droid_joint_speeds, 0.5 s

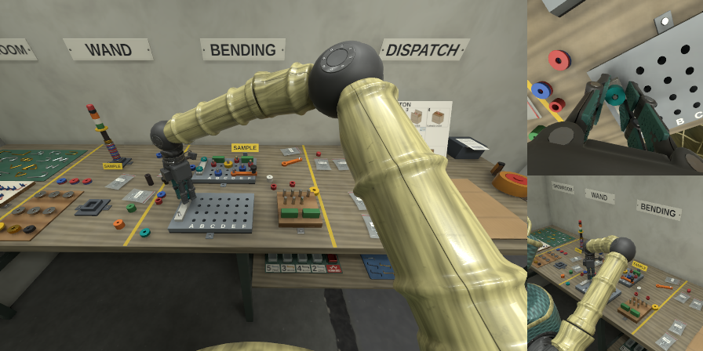R joints 121 -12 63 82 -52 -65 115, 630 352 837, 0 0 -100, -60 -80 0, 26. Torso joints 459. Base. Head 7 37. Camera 137 10 1321, 79 10 -60, 12 -99 0

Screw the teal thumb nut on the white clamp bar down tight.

[0.01, 0.00, -0.01, 0.01, -0.01, 0.01, 0.02, 0.63, 0.000, 0.000, 0.000, 0.000, 0.00, 0.00]
